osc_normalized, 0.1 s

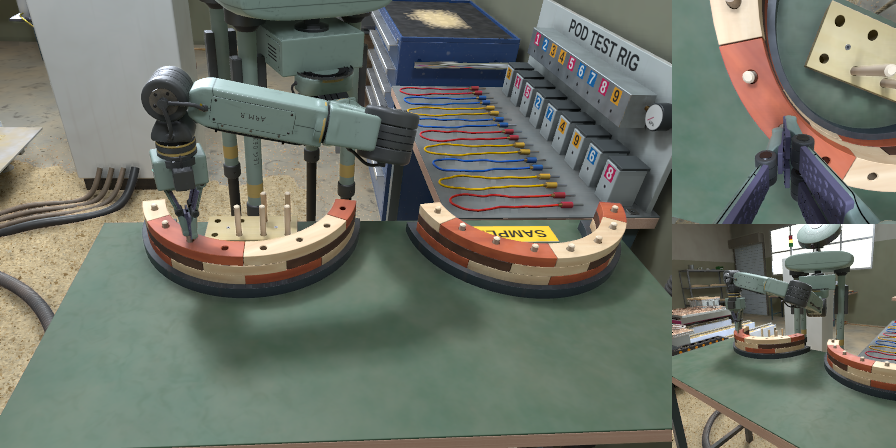R 467 -380 98, 1 -1 -100, 5 100 -1, 0. Base. Camera 1244 -490 636, -72 38 -58, 44 90 4

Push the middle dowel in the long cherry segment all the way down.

[0.001, 0.000, -0.015, 0.000, 0.000, 0.000, 1.00, 0.000, 0.000, 0.000]
